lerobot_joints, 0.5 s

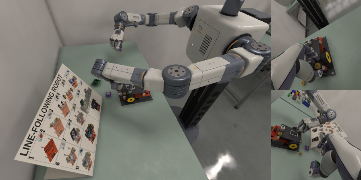R joints 49 59 -42 103 107 -59 -41, 538 -200 188, 12 31 -94, 35 87 34, 27, tips 17 18 106, 16 76 107, 6 44 74, -10 40 66, -22 39 59. L joints 84 8 -96 48 120 -102 -124, 556 49 86, 0 0 -100, 97 26 0, 27, tips 15 -27 124, 24 -68 125, 6 -68 125, -10 -41 60, -22 -40 55. Torso joints 721. Base. Camera 646 549 657, -20 -65 -73, -97 25 4
{"right_j1.pos": 48.7, "right_j2.pos": 59.2, "right_j3.pos": -41.7, "right_j4.pos": 102.8, "right_j5.pos": 107.4, "right_j6.pos": -58.9, "right_j7.pos": -41.1, "right_grip.pos": 28, "right_thumb_x.pos": 16.5, "right_thumb_y.pos": 17.7, "right_thumb_z.pos": 106.3, "right_index_x.pos": 16.2, "right_index_y.pos": 76.0, "right_index_z.pos": 107.2, "right_middle_x.pos": 6.2, "right_middle_y.pos": 43.7, "right_middle_z.pos": 74.2, "right_ring_x.pos": -10.0, "right_ring_y.pos": 40.4, "right_ring_z.pos": 65.7, "right_little_x.pos": -21.6, "right_little_y.pos": 39.3, "right_little_z.pos": 59.2, "left_j1.pos": 83.6, "left_j2.pos": 7.7, "left_j3.pos": -95.5, "left_j4.pos": 47.8, "left_j5.pos": 120.0, "left_j6.pos": -102.3, "left_j7.pos": -123.5, "left_grip.pos": 28, "left_thumb_x.pos": 15.5, "left_thumb_y.pos": -26.6, "left_thumb_z.pos": 124.1, "left_index_x.pos": 23.9, "left_index_y.pos": -68.3, "left_index_z.pos": 125.2, "left_middle_x.pos": 5.9, "left_middle_y.pos": -67.8, "left_middle_z.pos": 125.2, "left_ring_x.pos": -9.9, "left_ring_y.pos": -41.1, "left_ring_z.pos": 60.4, "left_little_x.pos": -21.8, "left_little_y.pos": -39.8, "left_little_z.pos": 54.6, "t1.pos": 721.2, "forward.pos": 0.0, "left.pos": 0.0, "turn_left.pos": 0.0}

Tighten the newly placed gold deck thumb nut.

{"right_j1.pos": 48.9, "right_j2.pos": 59.2, "right_j3.pos": -41.8, "right_j4.pos": 103.0, "right_j5.pos": 107.2, "right_j6.pos": -58.9, "right_j7.pos": -40.8, "right_grip.pos": 28, "right_thumb_x.pos": 16.6, "right_thumb_y.pos": 17.6, "right_thumb_z.pos": 106.2, "right_index_x.pos": 16.2, "right_index_y.pos": 75.9, "right_index_z.pos": 107.3, "right_middle_x.pos": 6.3, "right_middle_y.pos": 43.7, "right_middle_z.pos": 74.3, "right_ring_x.pos": -10.1, "right_ring_y.pos": 40.3, "right_ring_z.pos": 65.4, "right_little_x.pos": -21.1, "right_little_y.pos": 39.4, "right_little_z.pos": 59.3, "left_j1.pos": 82.9, "left_j2.pos": 18.8, "left_j3.pos": -93.6, "left_j4.pos": 61.8, "left_j5.pos": 124.1, "left_j6.pos": -84.1, "left_j7.pos": -96.2, "left_grip.pos": 26, "left_thumb_x.pos": 15.4, "left_thumb_y.pos": -27.1, "left_thumb_z.pos": 124.1, "left_index_x.pos": 23.8, "left_index_y.pos": -66.7, "left_index_z.pos": 125.2, "left_middle_x.pos": 5.9, "left_middle_y.pos": -67.1, "left_middle_z.pos": 125.6, "left_ring_x.pos": -9.9, "left_ring_y.pos": -40.2, "left_ring_z.pos": 65.2, "left_little_x.pos": -21.1, "left_little_y.pos": -39.2, "left_little_z.pos": 59.3, "t1.pos": 720.5, "forward.pos": 0.0, "left.pos": 0.1, "turn_left.pos": 0.0}
